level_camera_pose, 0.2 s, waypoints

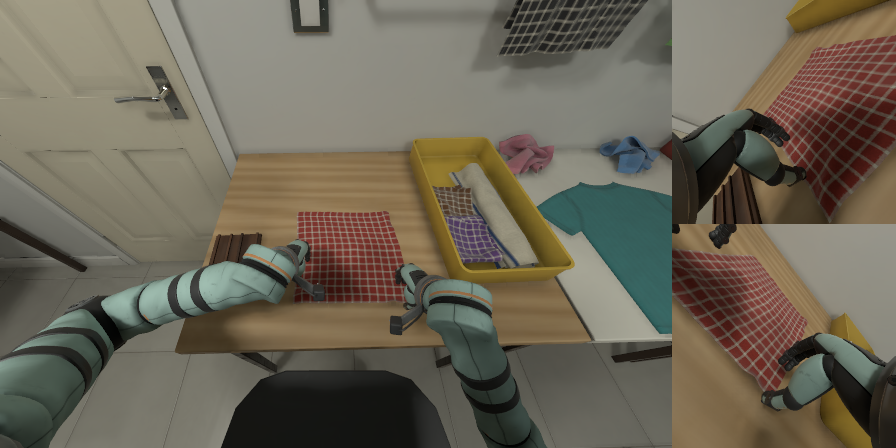R 146 511 194, 1 100 -2, -8 2 100, 42, tips 13 12 104, 18 66 105, 3 66 105. L -75 501 246, 2 100 0, -13 1 -99, 41, tips 12 -13 105, 17 -66 106, 3 -67 105. Base. Head 0 46. Camera 551, 0 80 59, 100 0 0
R537628299501600498492502600042t500500500i500500500m500500500 L481625312502600500487501401041t500500500i500500500m500500500 B500500500 E500500

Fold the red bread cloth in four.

R536628299501600498492502600042i500501500m500501500 L482628304501600500491500400041m500499500
